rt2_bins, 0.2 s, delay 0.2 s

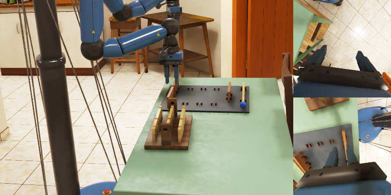R 356 -232 116, -1 -1 -100, -90 43 0, 28. L 555 358 208, 0 0 -100, 0 100 0, 94. Base. Camera -169 -1976 705, 22 92 -34, 97 -25 -6

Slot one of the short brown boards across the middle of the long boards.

0 129 131 116 128 127 127 178 128 128 128 128 128 128 0 128 128 128
